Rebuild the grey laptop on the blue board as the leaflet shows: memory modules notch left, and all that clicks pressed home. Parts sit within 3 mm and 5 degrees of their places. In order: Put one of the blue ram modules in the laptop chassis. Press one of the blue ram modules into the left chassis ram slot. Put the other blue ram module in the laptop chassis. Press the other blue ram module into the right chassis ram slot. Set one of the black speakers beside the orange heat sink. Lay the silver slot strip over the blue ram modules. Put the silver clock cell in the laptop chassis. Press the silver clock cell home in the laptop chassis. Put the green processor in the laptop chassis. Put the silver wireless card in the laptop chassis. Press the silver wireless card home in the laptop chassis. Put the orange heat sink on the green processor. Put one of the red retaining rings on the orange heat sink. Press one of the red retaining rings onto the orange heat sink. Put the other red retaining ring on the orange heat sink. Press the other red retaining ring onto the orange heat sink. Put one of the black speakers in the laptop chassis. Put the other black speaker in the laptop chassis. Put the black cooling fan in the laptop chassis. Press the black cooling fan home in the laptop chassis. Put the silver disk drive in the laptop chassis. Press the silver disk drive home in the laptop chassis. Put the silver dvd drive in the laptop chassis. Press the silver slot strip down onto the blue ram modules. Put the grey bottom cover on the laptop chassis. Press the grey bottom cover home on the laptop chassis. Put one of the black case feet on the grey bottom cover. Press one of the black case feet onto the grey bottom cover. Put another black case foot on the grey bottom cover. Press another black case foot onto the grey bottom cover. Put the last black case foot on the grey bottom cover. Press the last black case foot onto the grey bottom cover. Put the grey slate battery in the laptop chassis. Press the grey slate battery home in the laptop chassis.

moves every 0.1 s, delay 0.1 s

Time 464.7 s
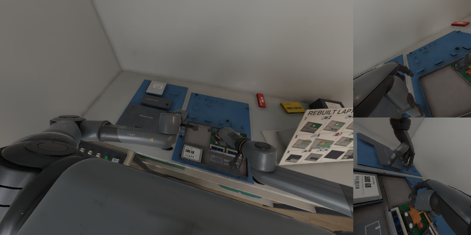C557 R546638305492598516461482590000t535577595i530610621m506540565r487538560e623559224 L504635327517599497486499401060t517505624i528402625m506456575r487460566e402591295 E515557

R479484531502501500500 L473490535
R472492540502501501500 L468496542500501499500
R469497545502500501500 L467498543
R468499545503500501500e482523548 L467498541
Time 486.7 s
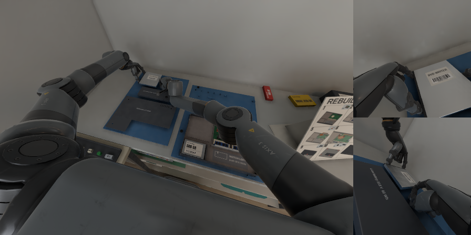C557 R473641397482594528473468591000t535577594i529608621m506540565r487538560e538576291 L431634421533594493486497401045t514494625i528409626m506456572r487460564e408568314 E515557

R492499496496501506500 L508502498497502492500m500500497r500500497
R492498497498499504500i501512495 Lt503498500i499508500m500500497r500500497
R493498497499498501500i501507496 L509501497499503497500t503500500i500506500m500500497
Ri500498501 L504501498500502499500t501505499i500496500m500500497r500499497
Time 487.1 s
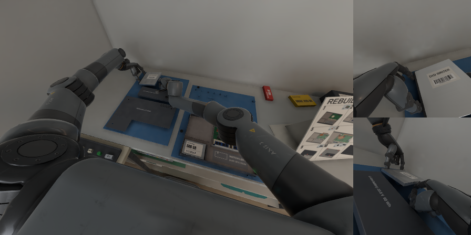C557 R471641395474594524480471594000t535577594i531621616m506540565r487538560e537576290 L432634421542590489485495401039t515491625i527415626m506456568r487459560e412569315 E515557

Lt501510498i501491499r500498499
Ri500498501 Lm500500502r500500502
Ri500496501 Lt501508499i501493499m500501508r500503507
Ri499495502 Lt501506499i500495499r500502507
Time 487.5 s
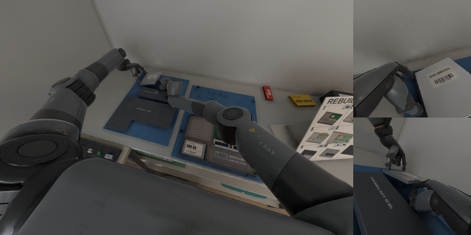C557 R471641395474594523479471594000t535577594i530619617m506540565r487538560e537575291 L433634420542590489484495401049t516498624i528409625m506456566r487458558e413569316 E515557

Lt501506500i500496500m500499506r500500506
Ri500498501 Lt502505500m500499503
Ri500497501 L500499499501500501500
R501500500501499499500i500496501 L498499500501500502500t502500500i500501500
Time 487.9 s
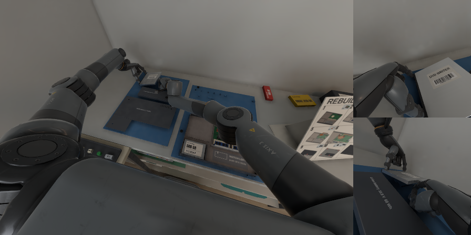C557 R471641395474594523479471594000t535577594i530613619m506540565r487538560e537575291 L433635420543590489483495402058t516504624i528404625m506456574r487460566e413569316 E515557

R502500500i500496501 L497499501501500503500t501493501i500507501m500500499r500500499
R503500501500499499500i500497501 L497499501501500503500t500487501i499512501m500500497r500500497
R502499501500499498500i500497501 L497499500501500503500t500485501i499513501
R502499500501499498500i500499501 L497500500501499503500i499510500m500500497r500500497
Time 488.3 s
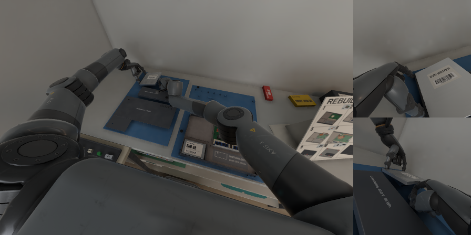C557 R471641396475594523478471593000t535577594i529609620m506540565r487538560e538575291 L432634421539592490483496401050t517499624i528409626m506456574r487460565e412569315 E515557

R503500499 L498500500500499503500t500497500i500502500m500500497r500500497
R503501500501499499500 L499499500500500502500t500503500i500496500m500500497
R503500500i500501500e503497502 L501499500501501502500t500506500i501493500m500500497r500500497
R504500500501499498500 L501499500501500502500t500507500i501493500m500500497r500499498
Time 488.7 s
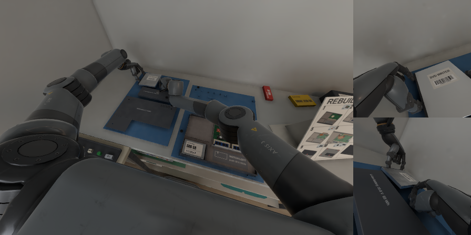C557 R472641396477594525476470592000t535577594i529608621m506540565r487538560e539575291 L431634421535593491484496401038t517491625i527417626m506456570r487459562e410568315 E515557

R504500500 L501500500501500502500t500506499
R504500500501499499500 L500499500501500502500t500505499i500496499m500500501r500499501
R504500500501499498500i500501499 L500499500500500502500r500500502
R503500499 L500499500500500503500t500505499i500496499m500500506r500500506
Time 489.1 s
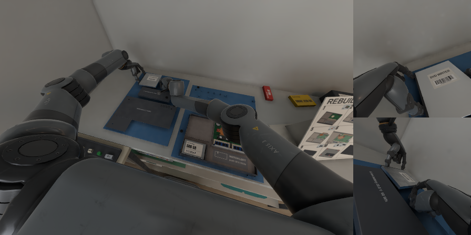C557 R474641396479594526474469591000t535577594i529609621m506540565r487538560e541574292 L431634421532594492484497401049t516498624i528410626m506456567r487459560e409568314 E515557

R503500500500499499500 L500499500501500503500m500500506
R504500500501499499500 L500499499501500502500m500500505r500501505
R504500500501499498500 L500500499501500502500i500499500
R504500500501499498500 L501499500m500500501
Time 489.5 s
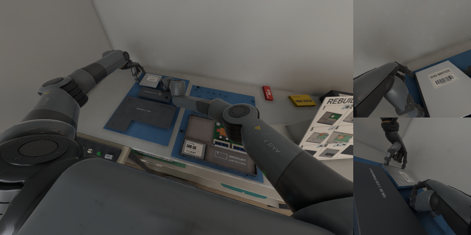C557 R476641396480594526472469591000t535577594i530610620m506540565r487538560e542574292 L431634421529596493484497401055t516502623i528406625m506456574r487459566e408568314 E515557

R503500500501499499500 L500499500501500502500
R503500500501499499500 L500499500501500503500
R504500500501499498500
R504500500501499498500 L500499500500500502500
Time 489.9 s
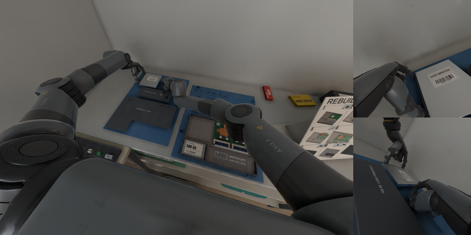C557 R477641396482594528470468590000t535577594i530610620m506540565r487538560e544574292 L431634421525597494484498401056t516503623i528405625m506456575r487460567e407567313 E515557

R503499500501498498500 L500499500501500502500e497495499
R502498500501498497500 L501499500501500502500
R502497500502498497500 L501499499500500502500
R501497500502498497500 L500499499500500502500
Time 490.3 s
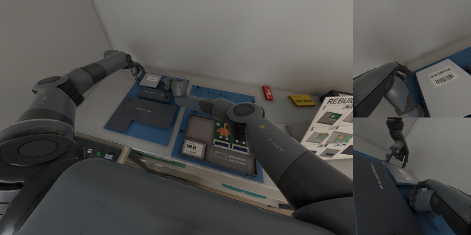C557 R479640396485595529466468589000t535577594i530610620m506540565r487538560e545573293 L431633421523597495484498401056t516503623i528405625m506456575r487460567e406566313 E515557

R501499500
hold
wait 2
L501500500
hold
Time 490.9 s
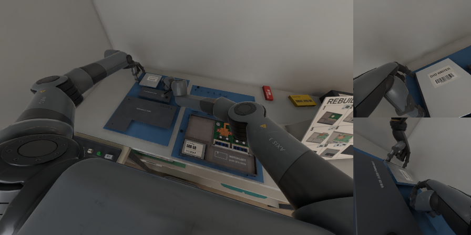C557 R479640396487595530464467587000t535577594i530610620m506540565r487538560e546573293 L431633421521598495484498401056t516503623i528405625m506456575r487460567e406565313 E515557

hold
hold
R498498499 L499501497
R496497497 L498501495
R496497497 L497501494
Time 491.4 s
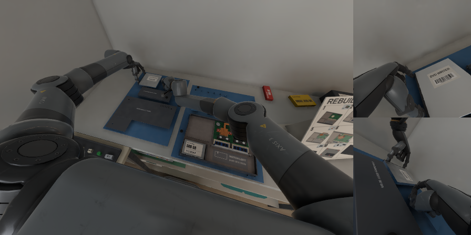C557 R479640396487595530464467587000t535577594i530610620m506540565r487538560e546573293 L431633420521598495484498401056t516503623i528405625m506456575r487460567e405566313 E515557

R496497497500501500500 L498501494
R496498499
R496500500 L501500499
R496500501 L502500499
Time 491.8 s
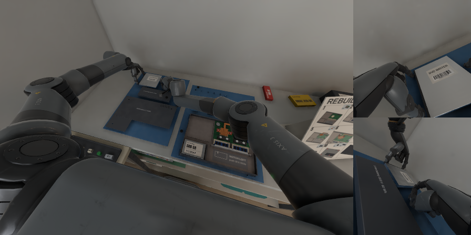C557 R477639395487594530465467588000t535577594i530610620m506540565r487538560e546572294 L430634418521598495484498401056t516503623i528405625m506456575r487460567e403565311 E515557

R497500501 L502500499
R496500500 L502500499
R495500498 L504500499
R494500498 L505500499
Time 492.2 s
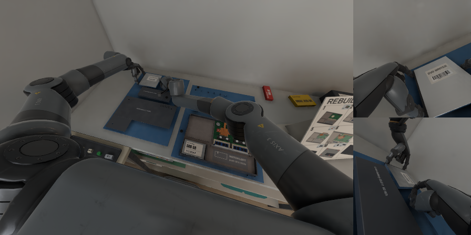C557 R475639396488595530465467588000t535577594i530610620m506540565r487538560e543572293 L431634418521598495484498401056t516503623i528405625m506456575r487460567e403565311 E515557

R494500498i500500501 L506500498t502500501
R494501497i500501500
Ri500503499
Lt504500500
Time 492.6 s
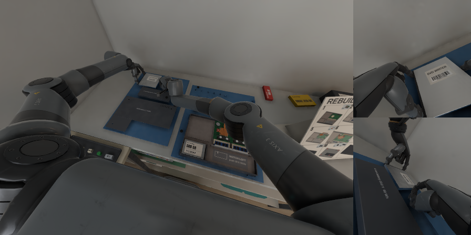C557 R474638396488594531466467588000t535577594i529606622m506540565r487538560e543573293 L431634418520598495485498401055t514502624i528405625m506456575r487460567e402565311 E515557

Ri501506498
Lt505500500
Ri501507498
R495500498i501508497 L505500500t506500500
R495498498 L505498500
R495496498i501508497 L505496500
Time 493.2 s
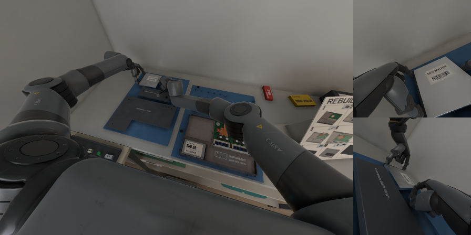C557 R474638396488594531467467588000t535577594i529606622m506540565r487538560e543573293 L431634418520598495484498401055t515502623i528405625m506456575r487460567e402565311 E515557

R495495498i501510496 L505495500t506500501
R496494497 L506494499
R497494497i501511496 L507494498t506499501
R498494497i501512495 L508495498
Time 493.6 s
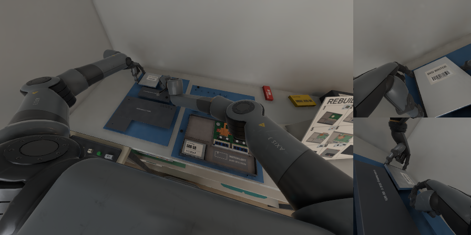C557 R475637395488595530467467588000t535577594i529607622m506540565r487538560e544571293 L431632418520598495484498401056t516503624i528406625m506456575r487460567e402564310 E515557

R498494497 L509495499t506499500
R499494497i501511495e505490504 L510495498
R498494497i501511495e504490504 L510495498
R498495496e505494502 L510496498
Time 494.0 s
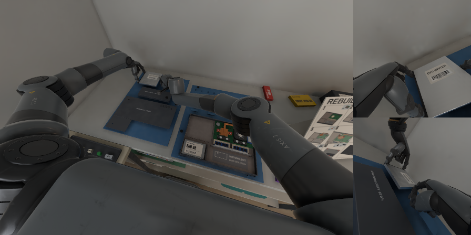C557 R476635395488595531467467588000t535577594i529609621m506540565r487538560e547569294 L432630417520598495484498401055t517502624i528405625m506456575r487460567e401564310 E515557

Ri501511495e502497502
hold
hold
Ri501511495
hold
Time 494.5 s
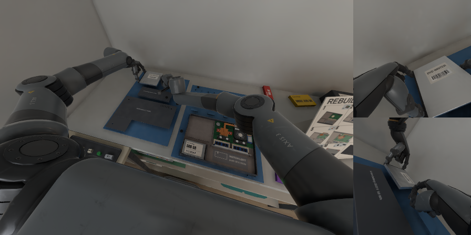C557 R477634395488595530467467589000t535577594i529610621m506540565r487538560e549567295 L433629417520598495485498401055t517502624i528405625m506456575r487460567e401563310 E515557

hold
R498497496 L511498497
R502495494 L515496495t505500500
R504495493 L517495494
R505495492 L518495493
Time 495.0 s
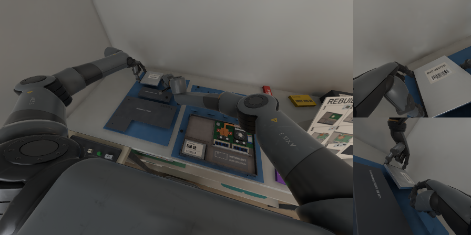C557 R479633394488595531467467589000t535577594i530610621m506540565r487538560e552567295 L435628416520598495485498401055t517502624i528405625m506456575r487460567e400563309 E515557

R505495492 L518495493t504500501
R504494493 L517495494
R504494493 L517495494
R505494492 L517496493
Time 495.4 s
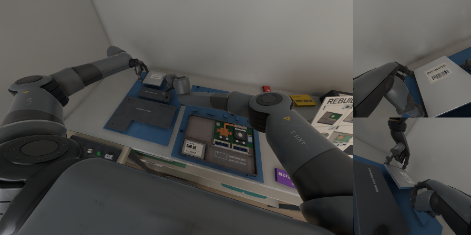C557 R484632392488594531467467589000t535577594i530610621m506540565r487538560e559565295 L439627414520598495485498401055t517502624i528405625m506456575r487460567e399562308 E515557

R505495491i501511495 L518496492
R504496490 L517496491
R504497489i501510495 L517496489
R503497488 L516497488t504500499
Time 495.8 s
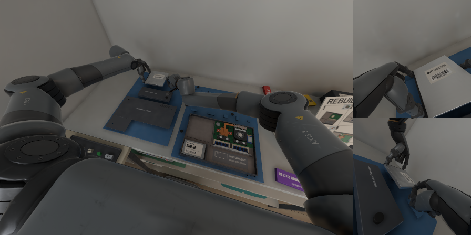C557 R488630389488594531467467589000t535577594i530611621m506540565r487538560e566564295 L444625412520598495485498401055t517502624i528405625m506456575r487460567e397561307 E515557

R502498487 L515498487e495496496
R502498486 L515499486e495494497
R503498486 L515499486e495497496
R503498486 L516499486i500501500
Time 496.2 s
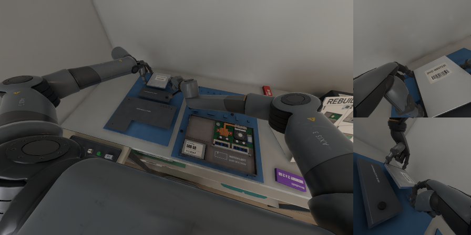C557 R492630384488594531467467589000t535577594i530611620m506540565r487538560e572563293 L448625407520598495485498401055t517502623i528405625m506456575r487460567e395559305 E515557

R502498486i501509495 L515498487
R502498486 L514498487
R502499487 L514499487t505500501
R501499489i501508496 L513499489
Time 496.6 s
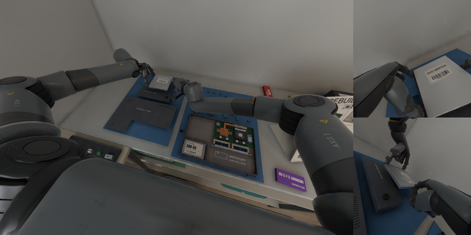C557 R496629379488594531467467588000t535577594i530610620m506540565r487538560e578563291 L451624401520598495485498401055t516503623i528406625m506456575r487460567e392559303 E515557

Ri501509496 L510498493
R495498497
hold
hold
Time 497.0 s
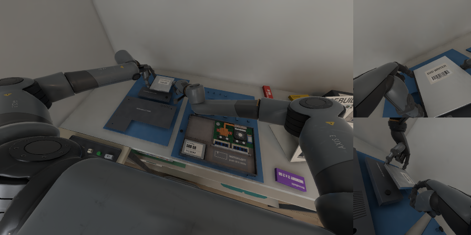C557 R497629376488595530467467589000t535577594i529609620m506540565r487538560e581563290 L453624399520598495485498401056t516503624i528406625m506456575r487460567e391559302 E515557

hold
R499498492i501510497 L510499493i500500501
R503498486e511493496 L515499486t505499501
R507498480i501509497e515493494 L519499480
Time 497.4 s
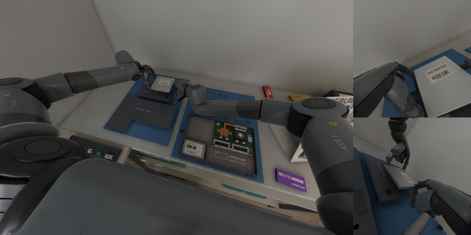C557 R499630374488595530467467589000t535577594i530610620m506540565r487538560e582563289 L454625397520598495485498401055t516503624i528405625m506456575r487460567e391559302 E515557

R510498476i501510496e519496490 L522498476
R511499475e521498487 L523498474
R511499475 L523499474t506499500
R511499474i501511494 L524499474i500501499
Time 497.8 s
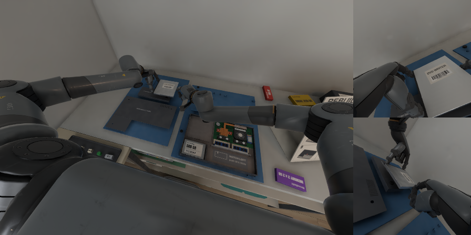C557 R505630365488594531467467589000t535577594i530610621m506540565r487538560e591562284 L461624388519598495485498401055t517502624i528405626m506456575r487460567e389558300 E515557

R511498474i501511495 L524499473t506500499
R511498475 L523498473
R511498475 L523498474
R510498475i501507496e516494485 L523498474
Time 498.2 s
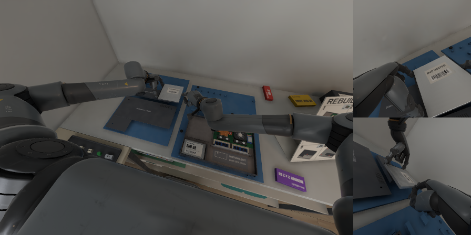C557 R513630354488594531467467589000t535577594i530611621m506540565r487538560e600562277 L468624377519598495485498401055t517502623i528405625m506456575r487460567e387559297 E515557

R510499474i501506496e516493484 L524499473
R511499474 L524499473
R511499474i501512494 L523498474500501499500
R512499475 L522498474t505499501
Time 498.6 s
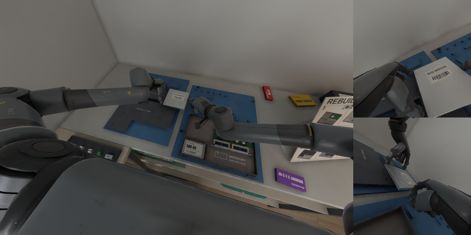C557 R520630344488594531467467589000t535577594i529608621m506540565r487538560e608561268 L476624367519598495485498401055t517503623i528406625m506456575r487460567e387561296 E515557

R512498475 L522499474
R511498475 L522499474500501499500
R511498475e512493479 L522498474
R511498475e512491478 L522498473e506509504
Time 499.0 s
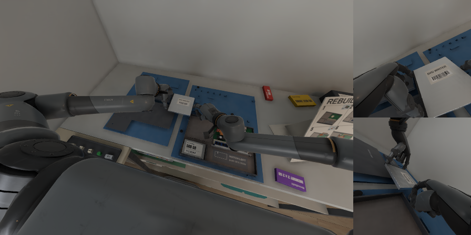C557 R527630333488594531467467589000t535577594i529609620m506540565r487538560e614560258 L483624357519598496484499401055t517502623i528405625m506456575r487460567e388565296 E515557

R511499475e511492477 L522499473i500500501e507509505
R512499475e510491476 L523499473
R512499475 L523498473
R511498475 L522498474
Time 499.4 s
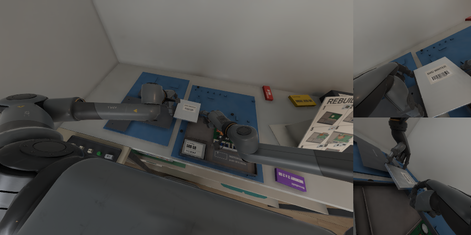C557 R535630323488594531467467589000t535577594i529609620m506540565r487538560e620556247 L491624346519598496484499401055t517502624i528405625m506456575r487460567e390568298 E515557

R511498475 L522499473t506500501
R511499475 L522499473
R511499475 L522498474
R511499475 L521498474i500500499
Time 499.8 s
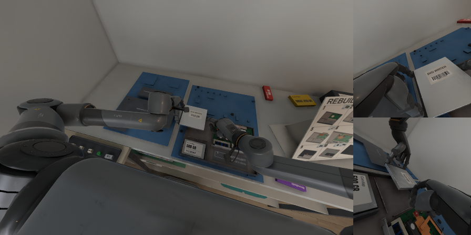C557 R542630312488594531467467589000t535577594i529609620m506540565r487538560e623552234 L498624336519598496484499401055t516502624i528405626m506456575r487460567e394575299 E515557

R510499477 L520498475
R506501482 L517501480500501499500
R502503489 L512503487t506499500
R498502495 L508502493
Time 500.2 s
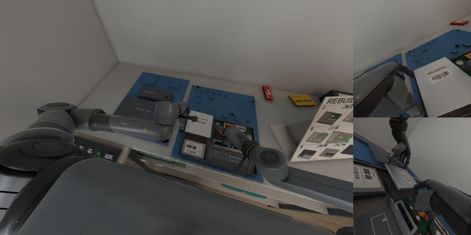C557 R548630304488594531467467589000t535577595i529609620m506540565r487538560e624547223 L504625327519598496484499401055t517502624i528405625m506456575r487460567e400581301 E515557

Lt506500499
Ri501511496 Li500501500
R494498499
Ri501512495
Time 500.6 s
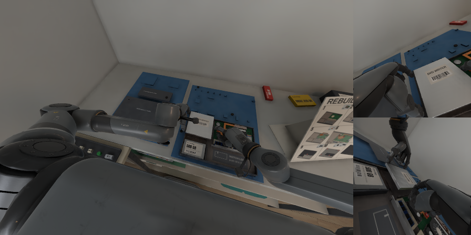C557 R549631303488594530467467589000t535577594i529609621m506540565r487538560e624547222 L505625326519598496484499401055t517502623i528405624m506456575r487460567e401582301 E515557

Li500501501
hold
Ri501513494
hold
Ri501514493
Lt507500501
R495499499 L506500497
R496501498501497500500 L507502496
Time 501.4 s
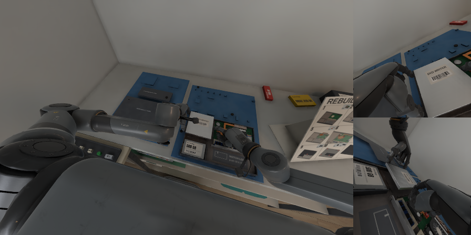C557 R549631303488595530467467589000t535577594i529609621m506540565r487538560e624547222 L505625327519598496484499401055t517502623i528405625m506456575r487460567e401582301 E515557

R496502498 L507503496e504502502
R495503499 L506503497e503501502
R494503500 L505503498e502502501
R494503500 L505504498
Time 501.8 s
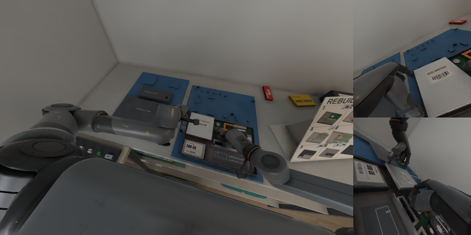C557 R549633303488594531467467588000t535577594i530610621m506540565r487538560e624548221 L506627326519598496484499401055t517502624i528405625m506456575r487460567e401583301 E515557

R494502500 L505504497
R494502500 L505503497i500500499
R494501500 L504502498
R495500500
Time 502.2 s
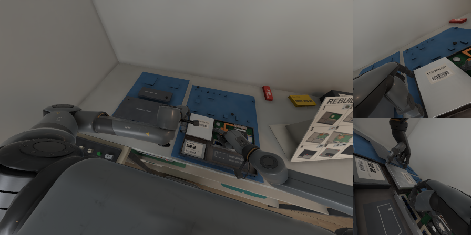C557 R550635303488594531467467589000t535577594i530610621m506540565r487538560e624549222 L506629326519598496484499401055t517502624i528405625m506456575r487460567e402583301 E515557

R497499500 L503500498
R497499500 L502500498
R498499500i501511494 L502500499t505499501
R499499500 L502500499i500501501
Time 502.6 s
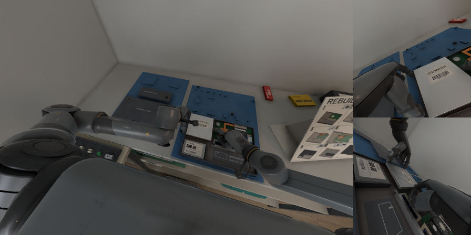C557 R550635302488594531467467588000t535577594i530612620m506540565r487538560e624549222 L505629326519598496484499401056t518503624i528405624m506456575r487460567e401583301 E515557

R499500500i501509495 L501500499
R500500501i501509495 L500500499
Ri501509495 Lt503499499
Ri501508496 Lt502499499
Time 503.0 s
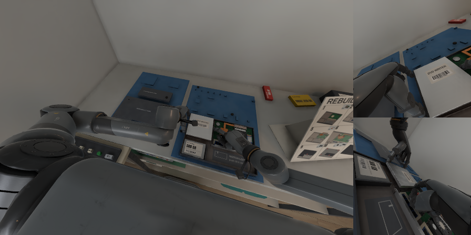C557 R550635302487594531466467588000t535577594i530615618m506540565r487538560e624549221 L505629326519598496483499401055t519502624i528406625m506456575r487460567e400583300 E515557

R499495500i501506497 Lt501499499
R499489500 L501500500
R499485500i500503499 Lt501499500
R499483500i500501500 Lt500500501
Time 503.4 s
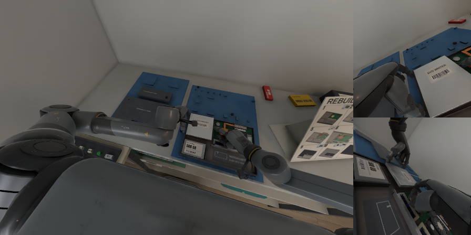C557 R551633302487594531466467588000t535577594i530619616m506540565r487538560e624547220 L505629326520598496483499401055t519502623i528406625m506456575r487460567e400583300 E515557

R503482499i500499501
R512484497i499491504 Lt499500501i500499500
R515486495i499491504 Lt499500500
R515489495i499492503
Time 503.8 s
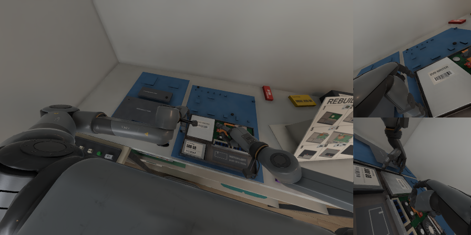C557 R553626302487594531465466588000t535577595i530618617m506540565r487538560e623540216 L505629326520598496483499401055t519502624i528406625m506456575r487460567e400583300 E515557

R510492497 Lt499500500
R505497499
Lt499501500
hold
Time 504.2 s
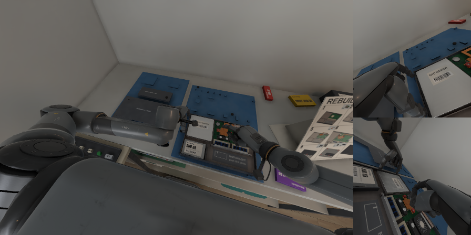C557 R557623301487594531465466587000t535577595i530610620m506540565r487538560e621535212 L505629326520598496483499401055t517502624i528405625m506456575r487460567e400583300 E515557

hold
hold
R500498500 L500498500
R500492500e500491501 L500492500e500491500
